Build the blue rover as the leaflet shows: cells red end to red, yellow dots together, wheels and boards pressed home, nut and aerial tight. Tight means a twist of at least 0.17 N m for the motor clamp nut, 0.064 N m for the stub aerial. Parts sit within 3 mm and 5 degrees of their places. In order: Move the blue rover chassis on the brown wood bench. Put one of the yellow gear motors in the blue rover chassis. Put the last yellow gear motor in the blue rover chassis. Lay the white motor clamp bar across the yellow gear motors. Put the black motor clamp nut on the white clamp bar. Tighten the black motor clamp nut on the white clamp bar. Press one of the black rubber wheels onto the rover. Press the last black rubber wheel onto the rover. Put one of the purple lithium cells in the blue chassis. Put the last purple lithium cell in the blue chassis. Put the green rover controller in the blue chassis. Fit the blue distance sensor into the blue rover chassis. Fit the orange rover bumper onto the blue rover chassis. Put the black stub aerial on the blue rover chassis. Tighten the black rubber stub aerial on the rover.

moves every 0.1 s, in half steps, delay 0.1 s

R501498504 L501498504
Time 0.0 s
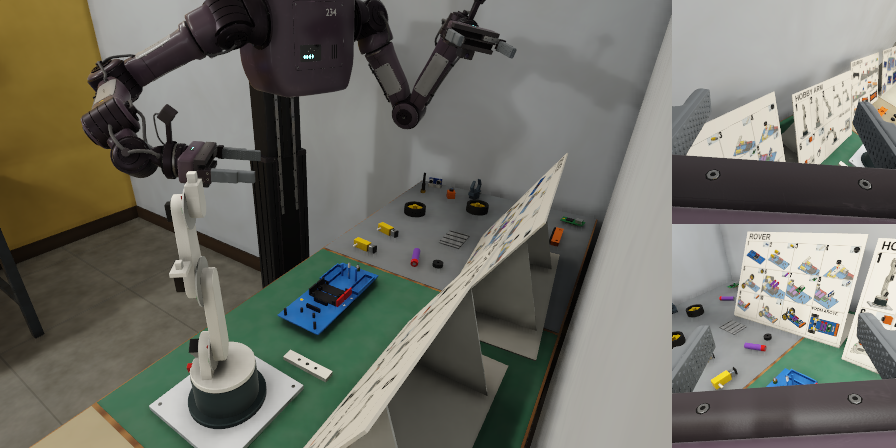C527 R463562433599510508508501400110e370534501 L579513484506513401402480492110e558568587

R501494504 L501494504
R500482502e502484498 L501484504e500484498
R500474502e501472496 L501476504e496476501
R499478504e501476496 L499478504e496478501
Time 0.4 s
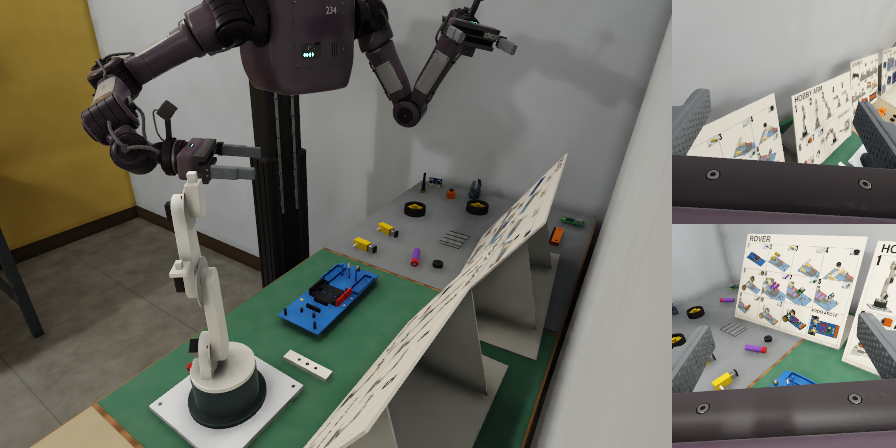C527 R463559433599510508508501400110e370533501 L579511484506513401402480492110e559566586

R499490504e500490498
hold
hold
hold
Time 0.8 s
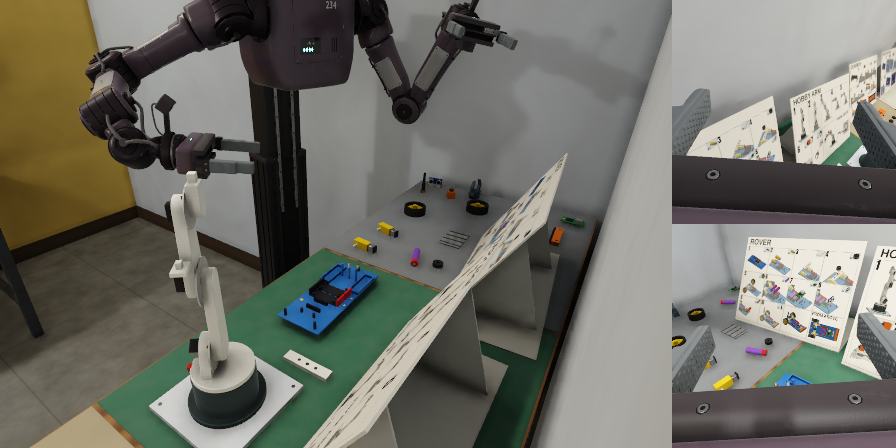C527 R463557433599510508508501400110e370530501 L579509484506513401402480492110e558563587

L501498504
L498502502502500500500
L490518500512500498500e526484519
L479542496522502496500e542472541
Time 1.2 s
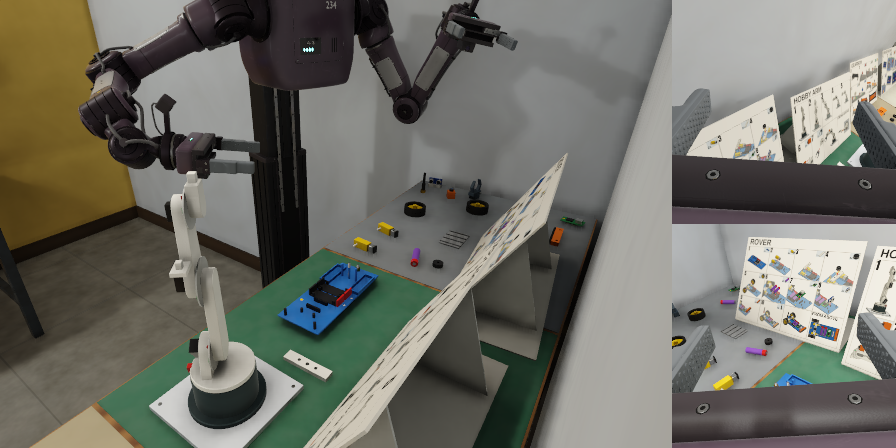C527 R463557433599510508508501400110e370530501 L579510484506515401402480491110e559563587

L470574494526502495500e535476552
L462600491527502495500
L457610490527502495500
L457612488526502495500
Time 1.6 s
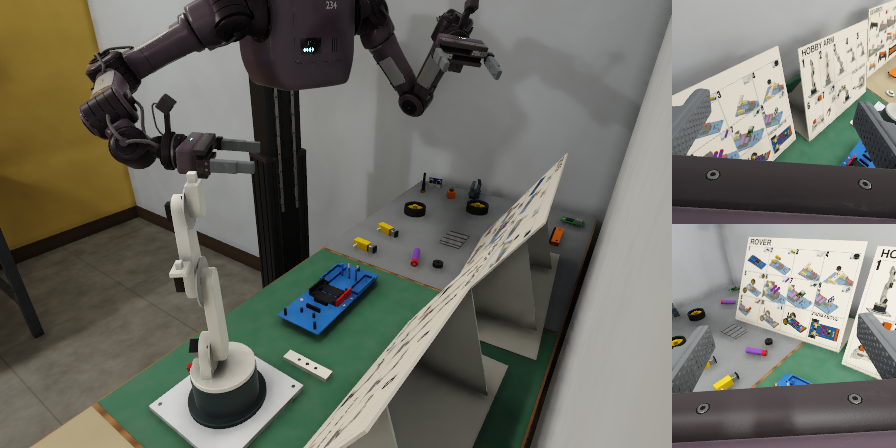C527 R463557433599510508508501400110e370530501 L572528481505534406402486489110e564559596

L457614488524504495500e461520511
L457612490522504496500e459520508
L459612490522504498500e465516509
L459612490524502497500e473514505
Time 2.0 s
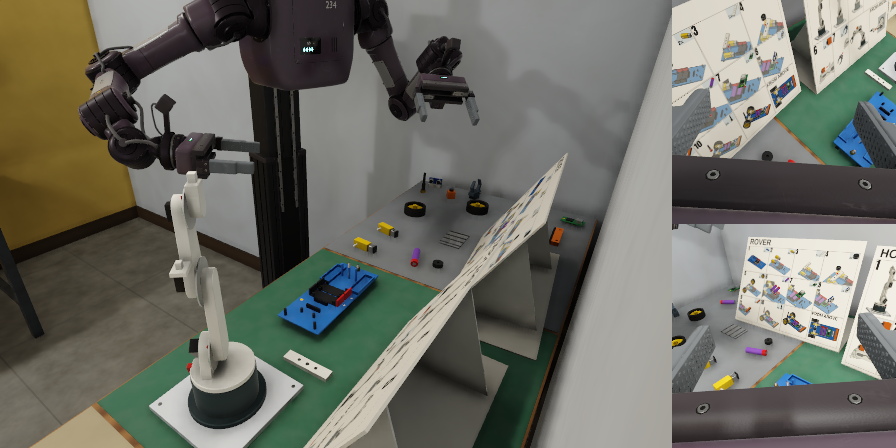C527 R463557433599510508508501400110e370530501 L562554478504551414401491490110e557563599

L459612490524502495500e476510503
L459612490522504496500e480510500
L462612491522504498500e487506494
L462612491524504497500e493504485
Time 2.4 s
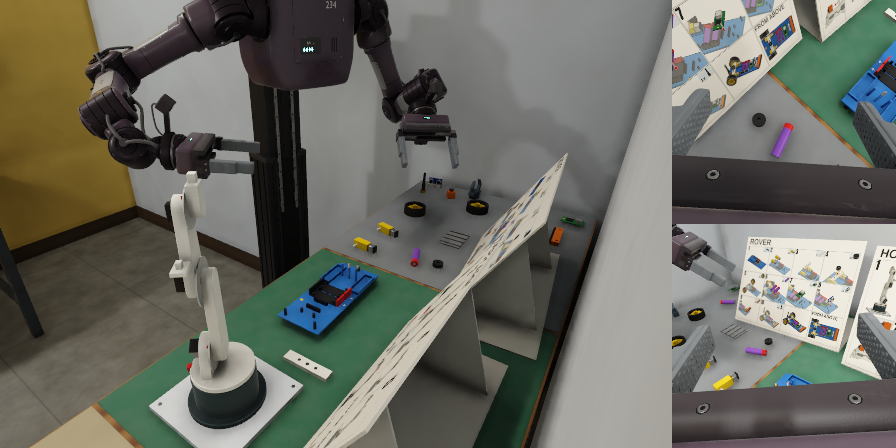C527 R463557433599510508508501400110e370530501 L553579475504565424401496491110e551566600

L464608491524506497500e497504474
L468598492524506497500e496506466
L477574496522504498500e493506465
L484548499516504497500e492506471
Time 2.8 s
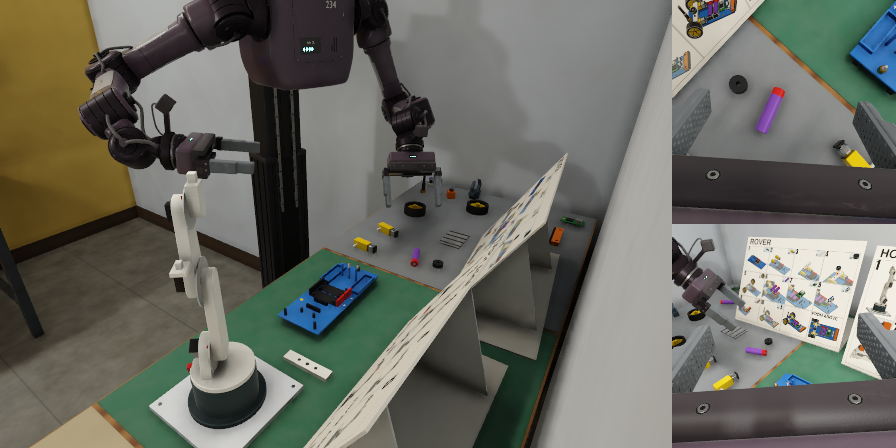C527 R463557433599510508508501400110e370530501 L545603472503578438400499494110e550567595

L492522502508502498500e495504485
Le498500492
hold
L501498504
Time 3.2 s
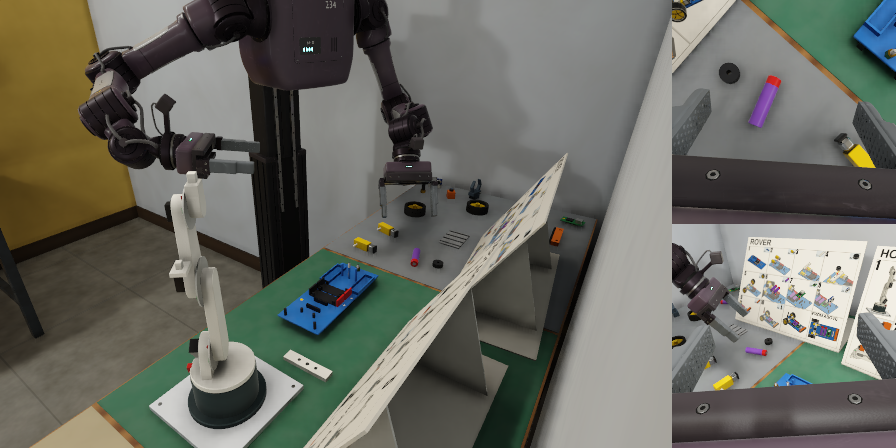C527 R463557433599510508508501400110e370530501 L544607472503582442400500495110e549567591

hold
hold
L501498504
hold
L501498504
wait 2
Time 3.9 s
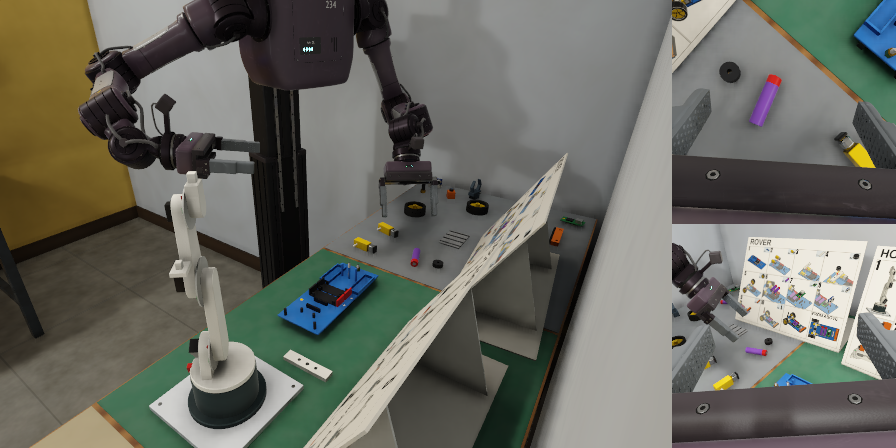C527 R463557433599510508508501400110e370530501 L544607472503582442400500495110e549567592

B500500499
B503502491
B506504479
B510506466
B514508455
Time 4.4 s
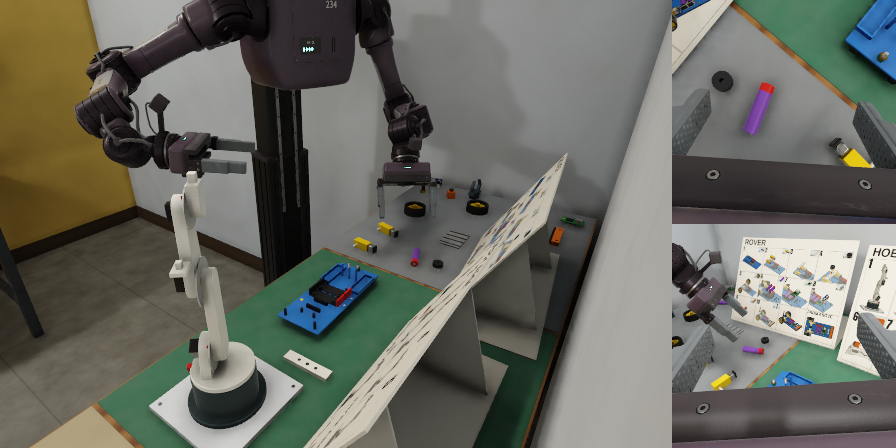C527 R459557433599510504504501400110e369530504 L542607469500582442400500500110e551567589

B517510445
B520512437
B521512431
B522513427
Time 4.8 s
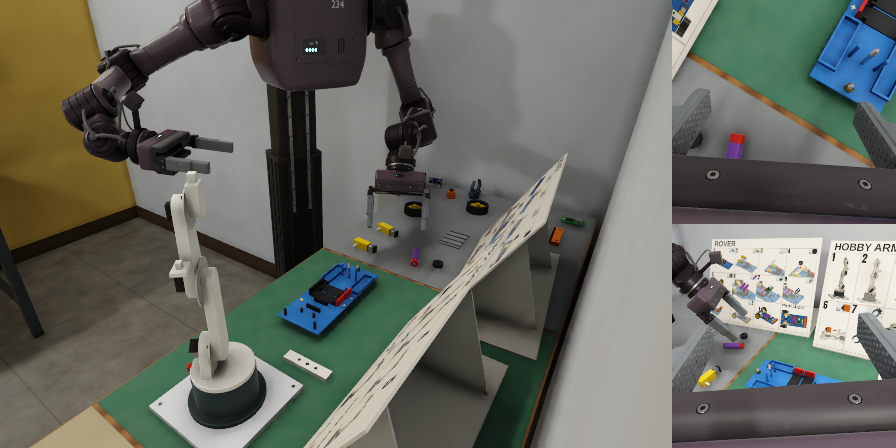C527 R444557433599510486486501401110e368530517 L532607453490582443402500518110e562567572

B523513427
B523512428
B521511432
B519511438
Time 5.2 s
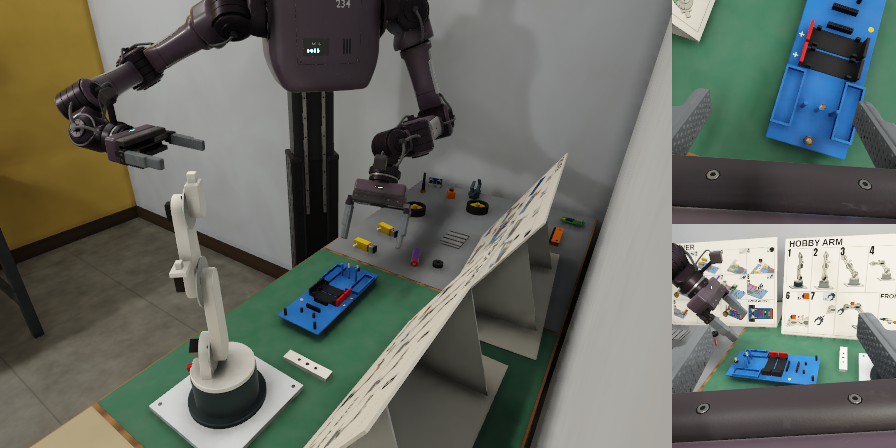C527 R426557437593510464464501407110e370530536 L516607437477582447408500539110e571567546

B516510446
B513508456
B509506468
B506504481
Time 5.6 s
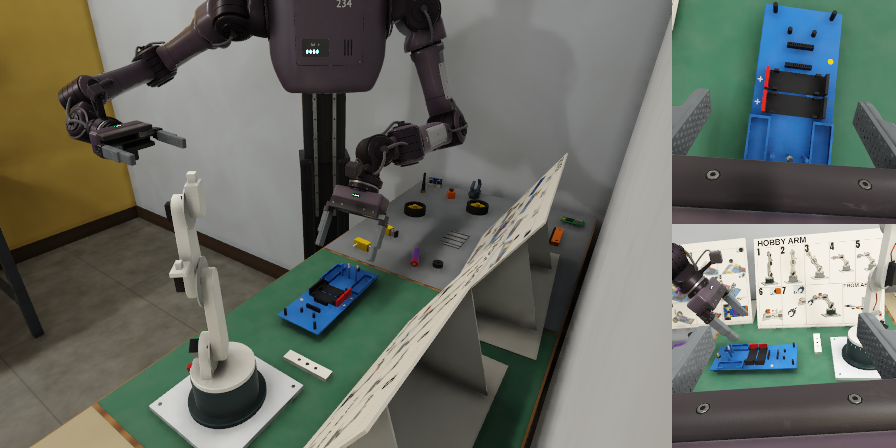C527 R413557442586510451450501413110e375530550 L502607428470582451415500553110e574567525

B502501492
hold
hold
hold
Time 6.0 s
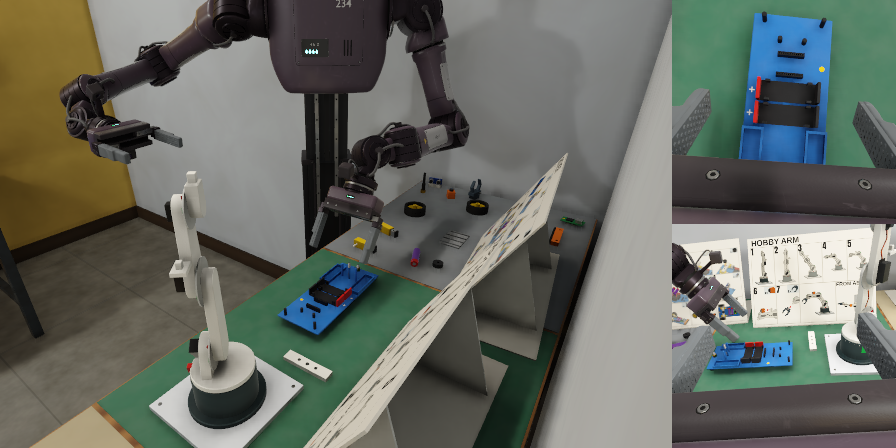C527 R411557444585510448448501415110e376530553 L500607428468582452416500555110e574567521

hold
L502502500
L500514498
L500530498
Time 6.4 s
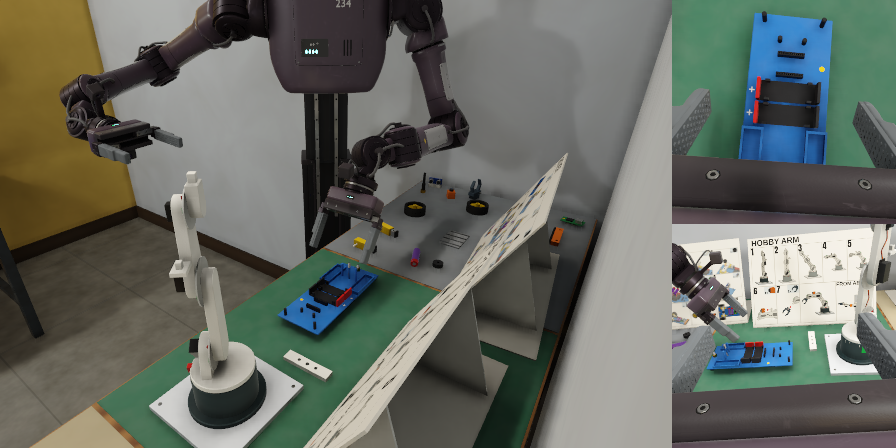C527 R412557443585510449448501414110e376530553 L500607427468582452416500555110e574567521

L499548494
L496558491
L497550493500500500500
L499534496e489502496
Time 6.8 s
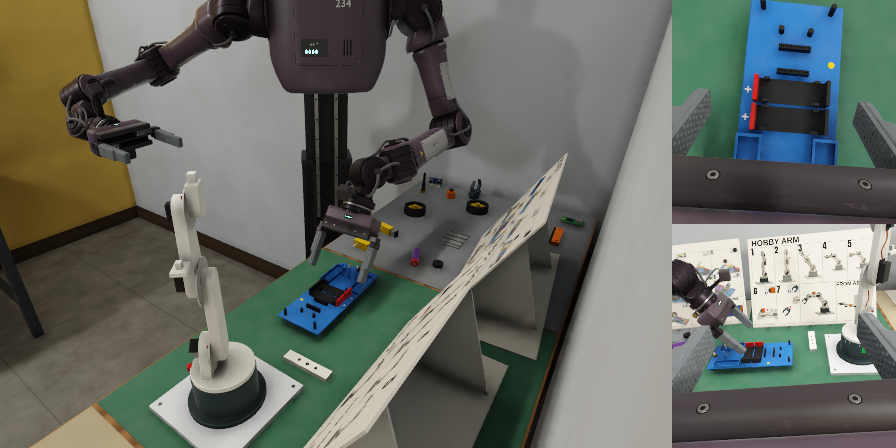C527 R411557444585510449448501414110e376530553 L499619425468582452416500555110e575567519

L500516498
L500504502
hold
hold
L491512494
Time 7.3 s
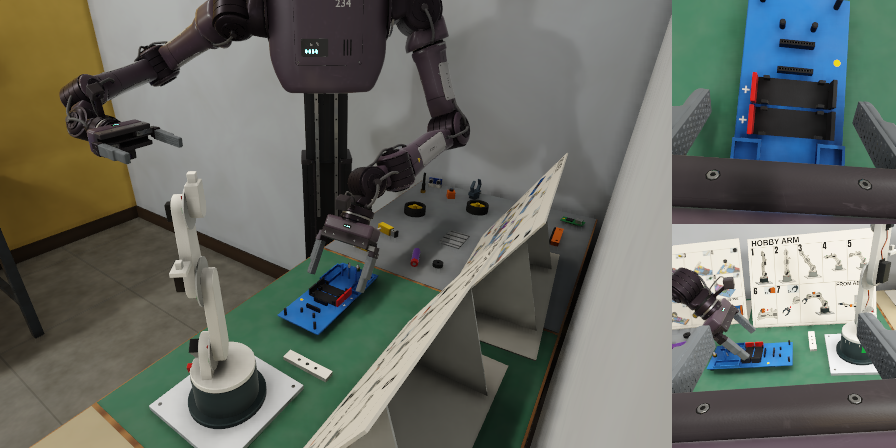C527 R411557444585510449448501414110e376530553 L499622425468582452417500555110e574567519

L477524484500502500500
L473530479
L477532478
L482528481
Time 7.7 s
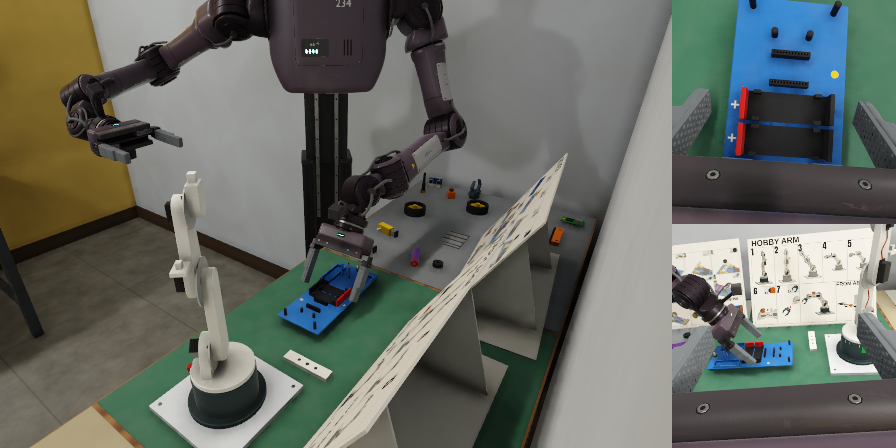C527 R411557444585510448448501415110e376530553 L495627421468582453417500556110e570567514

L489524488
L497514494
hold
hold
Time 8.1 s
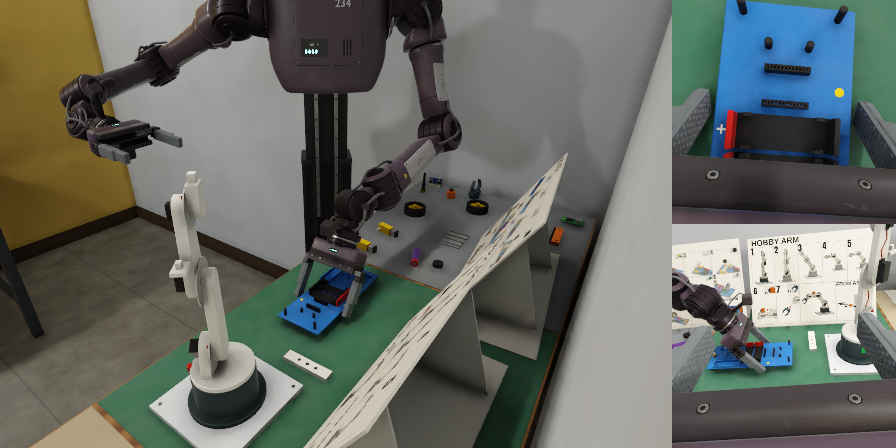C527 R411557443585510449448501414110e376530553 L492632418468582452417500556110e567567511

L502498502500500500475
hold
hold
hold
hold
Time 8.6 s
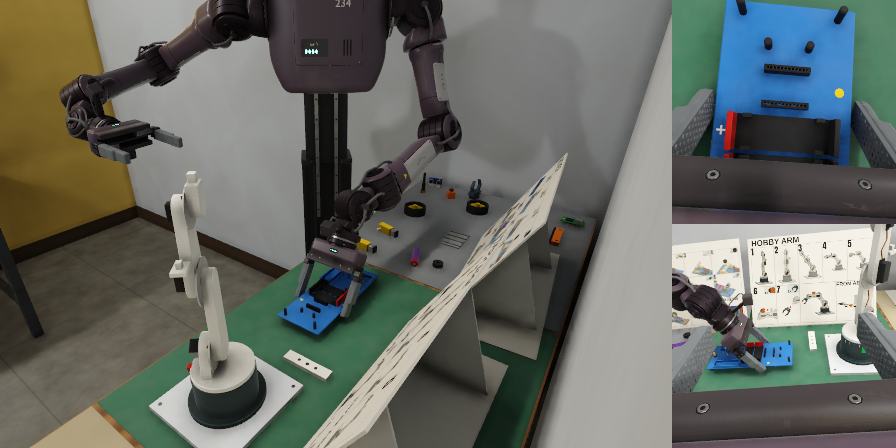C527 R411557444585510449448501414110e376530553 L492632418468582453417500556100e566567511

hold
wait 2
L500482502
L501466504500504500500
L502468520502518500500e509500506
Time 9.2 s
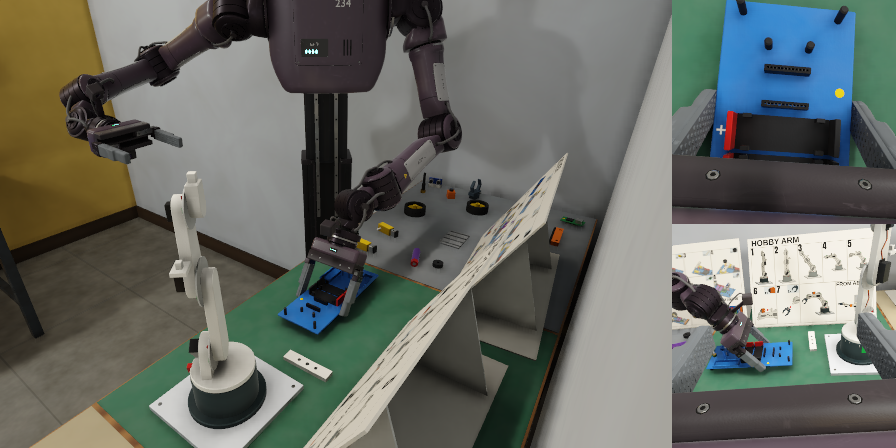C527 R411557443585510449448501414110e376530553 L491631418468582452417500556099e567567511

L502478540502534500500e516500507
L501496557502546500500e524496508
L502512565500548500500
L502516551500538502500
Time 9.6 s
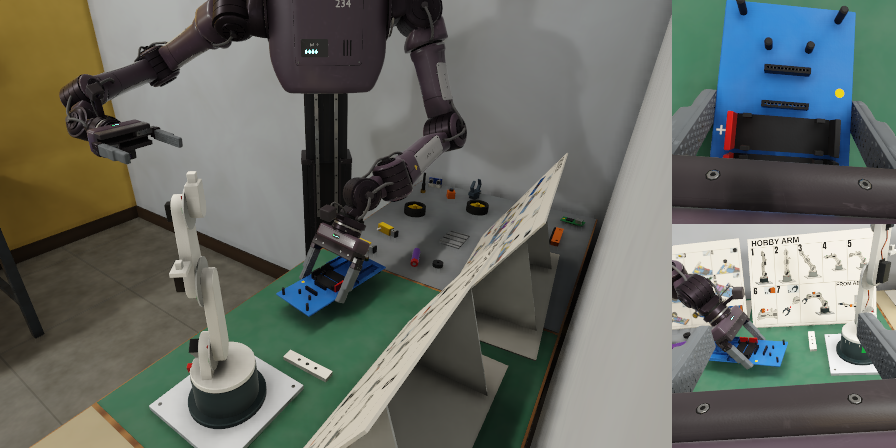C527 R411557444585510449448501414110e376530553 L491627426459583462432500573099e571566513

L499514529500526502500
L500506512500514502500
hold
hold
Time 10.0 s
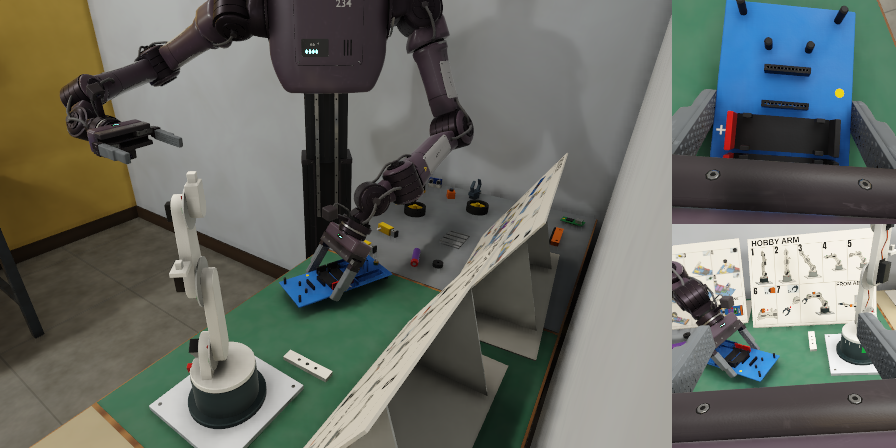C527 R412557443585510449448501414110e376530553 L491630433450582471449499586099e574565512

hold
L502500502
L502504502
L500506502
L500506502
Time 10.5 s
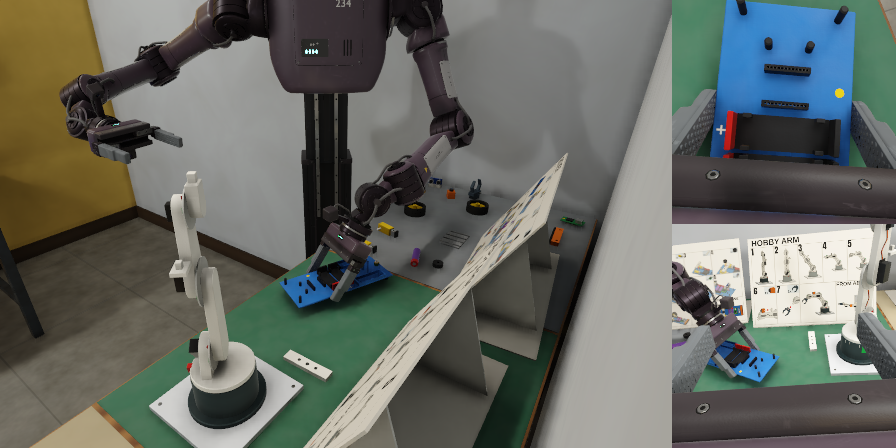C527 R412557444585510449448501414110e376530553 L491631433450582471449499586099e574565512

L500506502e504496489
L500508502e507492484
L504506501e506494489
L502498502e498500498
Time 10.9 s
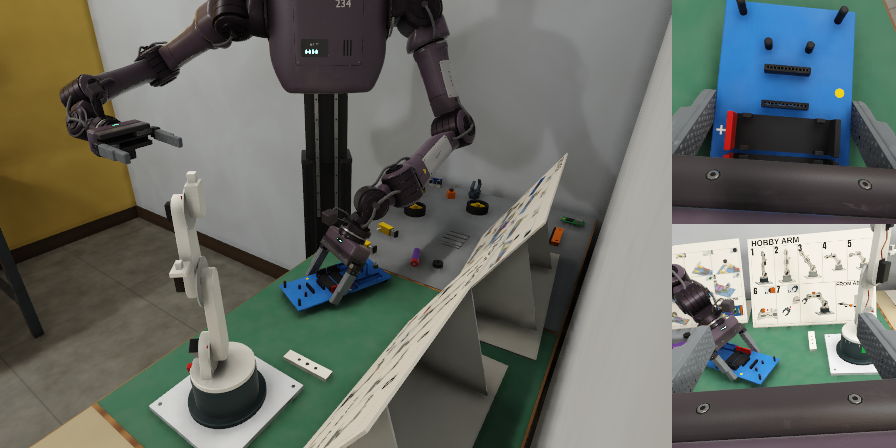C527 R411557444585510449448501414110e376530553 L491632433450582471449500586099e575564511

L502498502500500500500
hold
hold
L503498504
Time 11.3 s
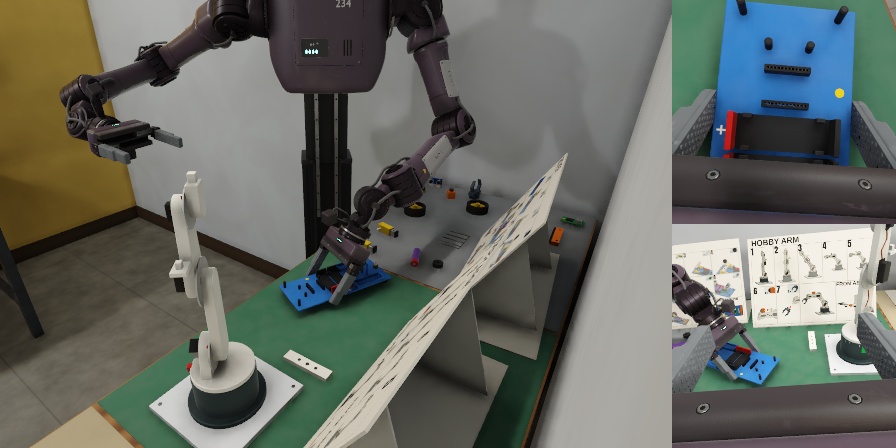C527 R412557443585510449448501414110e376530553 L491632433450582471449500586099e575564511

hold
L502498502500500500511
L502498502
hold
hold
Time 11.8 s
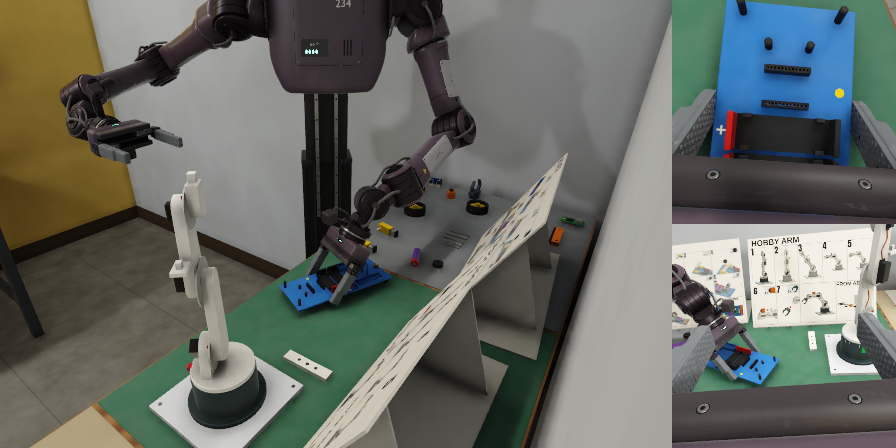C527 R412557444585510449448501414110e376530553 L491632433450582471449500586099e575564511

hold
hold
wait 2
L502476502
L503450504
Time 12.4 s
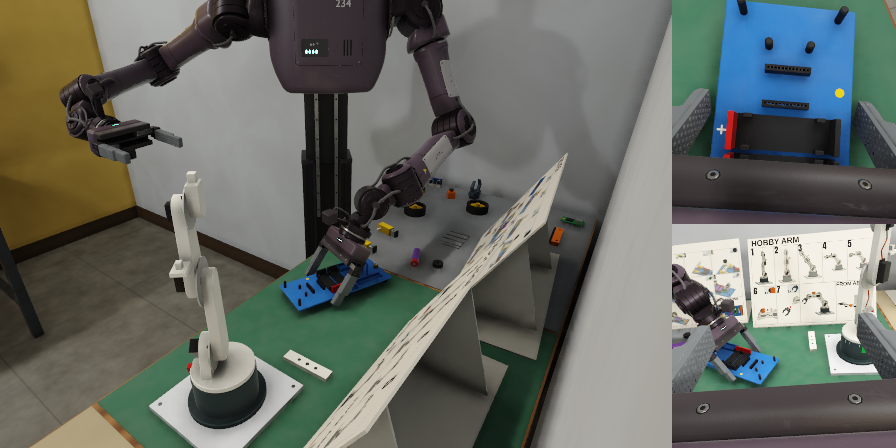C527 R411557444585510449448501414110e376530553 L491632433451582471449500586110e575564511

L505428507511490504500
L511420514526478507460
L523430526540466509460
L536450538549458509460
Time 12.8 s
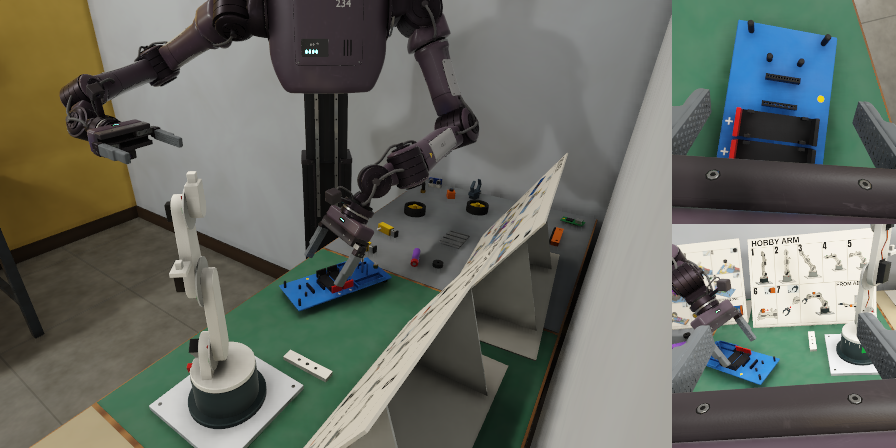C527 R412557444585510449448501414110e376530553 L493618434451583475442490581110e577563510

L544466547553454508500e508492488
L549476554554454504460e534476477
L554484557553452502460e550466476
L554490559553452500460e557462481
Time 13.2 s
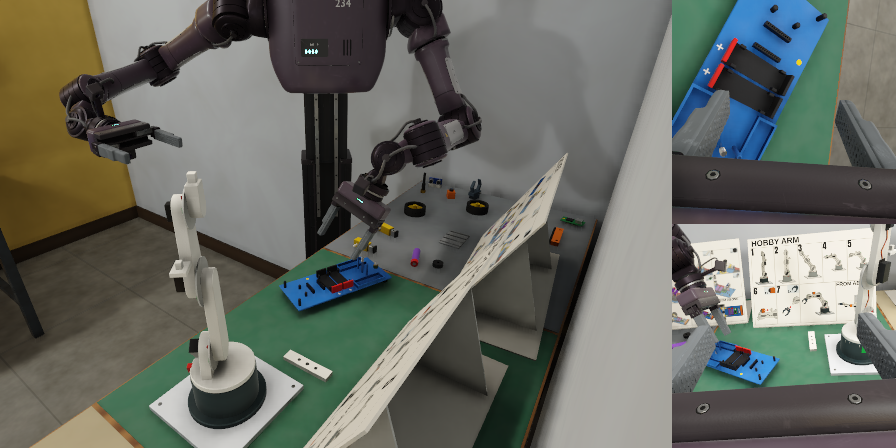C527 R411557444585510449448501414110e376530553 L501610443452587490421462548074e579561508

L552494559553452498500e558460485
L553498561552450496500e557458489
L553504563554452494500e554456494
L551510562553452492500e548456495
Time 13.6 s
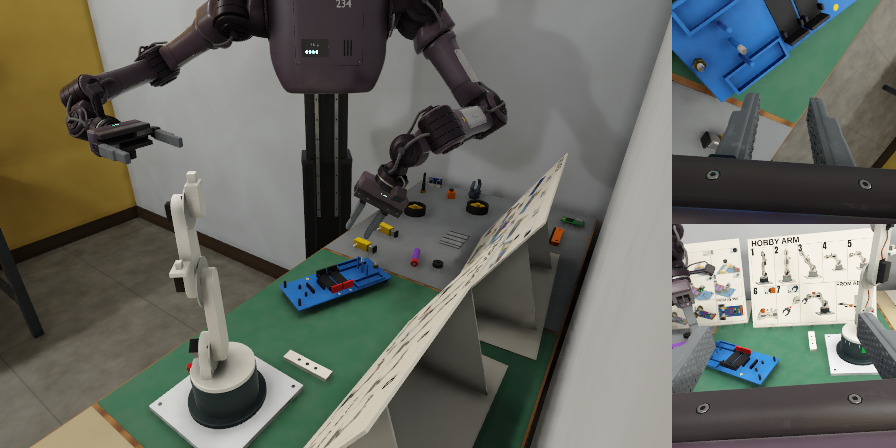C527 R412557444585510449448501414110e376530553 L513608456453588507412453498034e593553506

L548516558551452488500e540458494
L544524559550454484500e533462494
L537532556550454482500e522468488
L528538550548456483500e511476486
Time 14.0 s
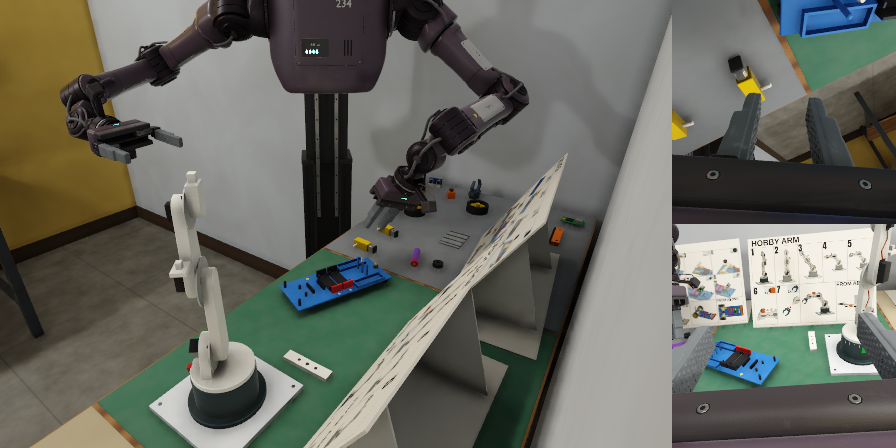C527 R412557444585510449448501414110e376530553 L523612469455586524418471451034e602544506

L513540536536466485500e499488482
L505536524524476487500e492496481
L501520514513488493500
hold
